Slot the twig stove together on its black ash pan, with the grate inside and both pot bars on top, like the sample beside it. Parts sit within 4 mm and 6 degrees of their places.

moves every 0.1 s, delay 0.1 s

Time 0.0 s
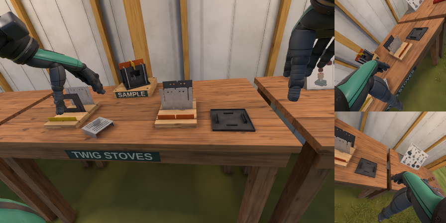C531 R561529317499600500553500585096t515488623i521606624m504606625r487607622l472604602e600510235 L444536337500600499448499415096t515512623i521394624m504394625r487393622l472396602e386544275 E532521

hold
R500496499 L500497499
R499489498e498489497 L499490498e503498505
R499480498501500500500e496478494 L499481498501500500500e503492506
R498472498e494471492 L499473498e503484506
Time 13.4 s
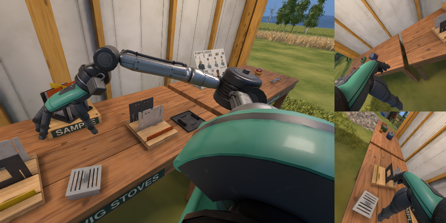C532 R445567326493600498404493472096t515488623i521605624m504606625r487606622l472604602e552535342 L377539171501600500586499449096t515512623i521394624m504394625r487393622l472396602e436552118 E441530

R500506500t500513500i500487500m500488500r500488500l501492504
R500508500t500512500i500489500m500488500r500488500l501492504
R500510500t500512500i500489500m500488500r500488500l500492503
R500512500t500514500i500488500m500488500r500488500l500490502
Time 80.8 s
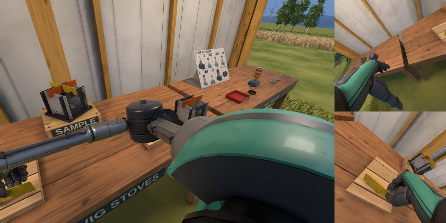C533 R407599306496600506442493581000t516540623i521554625m504552625r488550621l472551609e494555330 L377538171501600500586499449096t515512623i521394624m504394625r487393622l472396602e436552118 E441530

R547475539500515500500e538490522
R552483543500516500500e546492522
R554489544500516500500r500501500e550492519
R555492544500516500500e553491516
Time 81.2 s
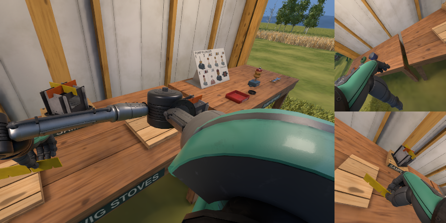C533 R424587320497600507460492591000t516540624i520554625m504552625r488550621l472551609e508550339 L377538171501600500586499449096t515512623i521394624m504394625r487393622l472396602e436552118 E441530

R554492545500516500500
R554491545500516499500
R554491545500515499500
R554491544500515500500
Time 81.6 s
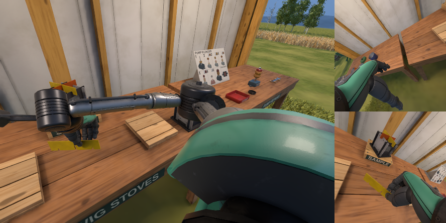C533 R446584338498600507481492598000t516540624i520554625m504552625r488551621l472551609e530546344 L377538171501600500586499449096t515512623i521394624m504394625r487393622l472396602e436552118 E441530

R554491544500515500500
R554491543500516500500
R553491543500516500500
R553491544500515499500t500515494
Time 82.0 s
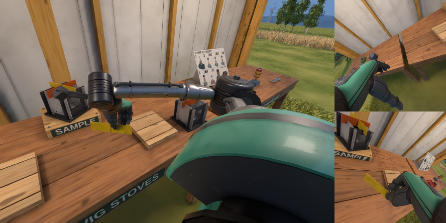C533 R468580356499600507503493600000t516540624i520554625m504552625r488551621l472551609e553539342 L377538171501600500586499449096t515512623i521394624m504394625r487393622l472396602e436552118 E441530

R553490544500515499500
R553490544500515500500
R553491543500515500500e530489483
R553491543500515500500e523490484
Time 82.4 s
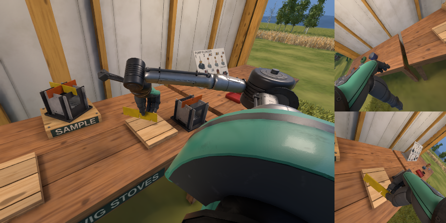C533 R491577374500600507524493597000t515540624i520554625m504552625r488551621l472551609e569532335 L377538171501600500586499449096t515512623i521394624m504394625r487393622l472396602e436552118 E441530

R552490544501515500500e519492486
R553491544501515500500e515493488
R553491544501516500500e511496491
R553490543500516500500e506498495
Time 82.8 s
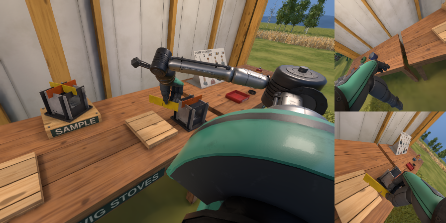C533 R513573392502600507544493589000t515540624i520554625m504552625r488551621l472551609e578528329 L377538171501600500586499449096t515512623i521394624m504394625r487393622l472396602e436551118 E441530

R553491543500515500500
R552492543501515500500
R548497540501514500500
R542503535501512500500
